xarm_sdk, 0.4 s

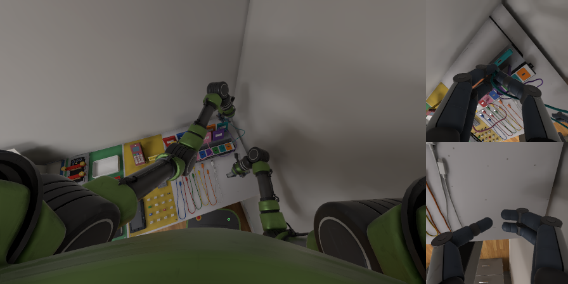R 360 -124 73, 0 0 -100, 35 -94 0, 13, tips 0 -15 129, 12 15 131, -12 15 131. L 641 -29 217, 22 11 -97, -46 -86 -20, 0, tips 0 4 143, 12 -8 147, -12 5 142. Base. Head 3 62. Camera 100 2 953, 47 2 -88, 5 -100 0
right.set_servo_cartesian([359.8, -123.8, 73.1, -179.9, 0.2, 20.6])
right.set_gripper_position(87)
right.move_thumb(0.0, -15.4, 129.1)
right.move_index(11.5, 14.5, 130.6)
right.move_middle(-11.5, 14.6, 130.7)
left.set_servo_cartesian([641.4, -29.3, 217.4, -168.2, -7.8, -29.9])
left.set_gripper_position(0)
left.move_thumb(0.0, 4.2, 142.9)
left.move_index(11.5, -7.7, 147.0)
left.move_middle(-11.5, 5.4, 141.9)
base.move(0.0, 0.0, 0.0)
head.move(2.8, 61.9)

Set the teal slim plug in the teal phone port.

right.set_servo_cartesian([359.4, -123.9, 73.2, -179.9, 0.2, 20.6])
right.set_gripper_position(89)
right.move_thumb(0.0, -15.9, 128.7)
right.move_index(11.5, 14.7, 131.1)
right.move_middle(-11.5, 14.6, 131.4)
left.set_servo_cartesian([647.1, -27.6, 208.2, -170.1, -7.1, -29.6])
left.move_thumb(0.0, -27.6, 118.6)
left.move_index(11.5, 24.5, 127.1)
left.move_middle(-11.5, 23.7, 129.0)
head.move(2.7, 61.8)
